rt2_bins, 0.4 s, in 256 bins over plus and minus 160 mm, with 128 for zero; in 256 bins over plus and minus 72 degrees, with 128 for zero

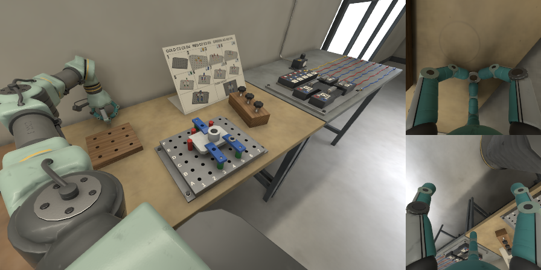R 417 -173 284, 0 0 -100, 0 100 0, 142, tips 0 -82 147, 71 41 147, -71 41 147. L 254 783 -2, 0 -1 -100, -62 78 0, 20, tips 0 19 131, 15 -9 131, -16 -9 131. Base. Head 41 43. Camera 86 56 468, 55 48 -68, 66 -75 0

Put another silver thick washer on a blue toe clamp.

0 128 128 128 128 128 128 0 128 128 128 128 128 128 128 128 128 134 102 157 128 128 125 245 128 128 128 128 128 128 128 128 128 128 128 128 128 128
